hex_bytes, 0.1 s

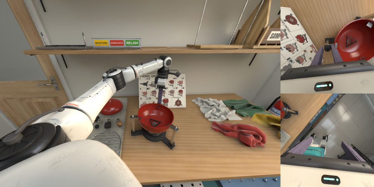R 308 124 -43, 0 100 0, 64 0 -77, 128. L 137 364 548, 0 100 0, -28 0 -96, 35. Base. Head 50 30. Camera 1382, 0 50 87, 100 0 0

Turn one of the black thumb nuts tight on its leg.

8008008008008008000008008008008037FE559B9F800800800800800
